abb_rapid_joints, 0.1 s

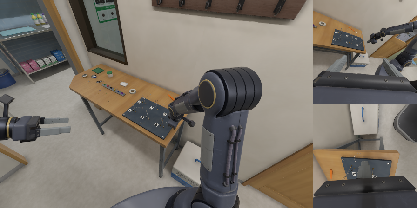R joints -31 31 -38 115 -20 25 152, 465 -249 938, 26 -14 -96, -64 71 -28, 0. L joints 26 5 0 100 43 85 96, 405 230 1181, 20 -87 -45, -80 -41 44, 110. Torso joints 540. Camera 51 -21 1558, 69 -19 -70, -26 -97 0
T_ROB_R: MoveAbsJ [-31.4,31.2,-38.5,114.7,-20.5,24.9,151.9], vmax, fine, tool0;
T_ROB_R: g_MoveTo 0.0;
T_ROB_L: MoveAbsJ [25.6,5.0,0.0,100.0,43.4,85.2,96.1], vmax, fine, tool0;
T_ROB_L: g_MoveTo 110.0;
Set_torso [540.4];

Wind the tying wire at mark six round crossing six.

T_ROB_R: MoveAbsJ [-29.3,31.9,-36.9,112.5,-19.5,26.5,150.3], vmax, fine, tool0;
